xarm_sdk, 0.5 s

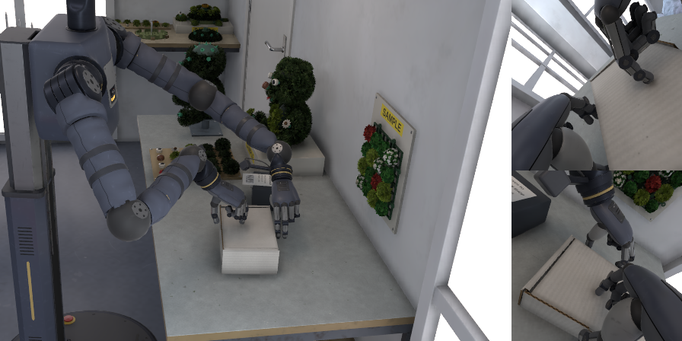R 451 -116 87, 1 7 -100, 100 5 1, 35, tips 15 13 124, 15 81 125, 6 44 75, -9 40 66, -21 39 60. L 593 -102 55, 9 -25 -96, -3 97 -26, 67, tips 15 -6 124, 24 -88 125, 6 -88 125, -10 -41 66, -21 -40 59. Base. Camera 401 -1706 1038, 6 89 -45, 100 -3 7
right.set_servo_cartesian([450.9, -116.5, 87.0, 179.4, -3.8, 92.8])
right.set_gripper_position(309)
right.move_thumb(14.9, 12.6, 124.1)
right.move_index(14.8, 81.2, 125.0)
right.move_middle(6.0, 43.8, 74.5)
right.move_ring(-9.5, 40.5, 66.2)
right.move_little(-21.3, 39.2, 59.9)
left.set_servo_cartesian([592.9, -102.4, 54.5, -165.0, 4.6, -177.0])
left.set_gripper_position(594)
left.move_thumb(14.8, -5.9, 124.2)
left.move_index(24.3, -87.8, 125.4)
left.move_middle(6.3, -88.0, 125.4)
left.move_ring(-10.2, -40.6, 66.2)
left.move_little(-21.2, -39.5, 59.3)
base.move(0.0, 0.0, 0.0)

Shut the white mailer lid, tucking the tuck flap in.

right.set_servo_cartesian([449.5, -116.7, 97.6, 180.1, -3.8, 92.7])
right.set_gripper_position(289)
right.move_thumb(14.9, 12.9, 124.1)
right.move_index(15.5, 77.1, 126.0)
right.move_middle(6.0, 43.7, 74.4)
right.move_ring(-9.5, 40.5, 66.3)
right.move_little(-21.1, 38.5, 59.7)
left.set_servo_cartesian([595.6, -99.1, 63.7, -165.0, 4.6, -177.1])
left.set_gripper_position(595)
left.move_thumb(14.9, -6.0, 124.2)
left.move_index(24.2, -87.9, 125.4)
left.move_middle(6.3, -87.8, 125.5)
left.move_ring(-10.2, -40.7, 65.9)
left.move_little(-21.7, -39.6, 58.7)
